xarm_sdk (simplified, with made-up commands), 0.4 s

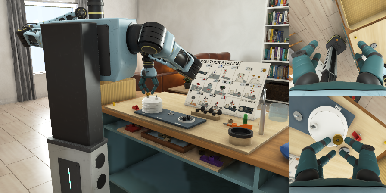R 436 -32 985, 0 0 -100, -16 99 0, 31, tips 18 -24 131, 19 24 131, -19 12 128, -19 -12 129. L 369 356 1187, 0 0 -100, 73 -68 0, 94, tips 19 55 131, 19 -55 131, -19 -55 131, -19 55 131. Base. Camera -804 -669 1292, 86 46 -23, 47 -88 -2
right.set_servo_cartesian([435.6, -32.1, 984.8, -179.9, 0.1, -170.6])
right.set_gripper_position(237)
right.move_thumb(18.5, -23.7, 131.0)
right.move_index(18.6, 23.7, 131.3)
right.move_middle(-18.6, 12.4, 128.4)
right.move_ring(-18.6, -12.2, 128.7)
left.set_servo_cartesian([369.3, 355.8, 1187.1, 179.8, 0.0, 47.2])
left.set_gripper_position(718)
left.move_thumb(18.9, 55.1, 130.6)
left.move_index(18.6, -55.4, 131.2)
left.move_middle(-18.6, -54.9, 131.0)
left.move_ring(-18.6, 54.9, 131.0)
base.move(0.0, 0.0, 0.0)

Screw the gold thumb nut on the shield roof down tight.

right.set_servo_cartesian([423.9, -17.7, 994.1, -180.2, -0.3, -111.8])
right.set_gripper_position(251)
right.move_thumb(18.5, -24.3, 130.9)
right.move_index(18.6, 24.7, 131.3)
right.move_middle(-18.6, 23.4, 130.4)
right.move_ring(-18.6, -24.1, 131.0)
left.set_servo_cartesian([369.3, 356.1, 1187.0, 179.8, -0.1, 47.2])
left.set_gripper_position(720)
left.move_thumb(18.8, 55.9, 130.7)
left.move_index(18.6, -55.5, 130.5)
left.move_ring(-18.6, 54.8, 131.0)
base.move(0.0, -0.1, 0.0)
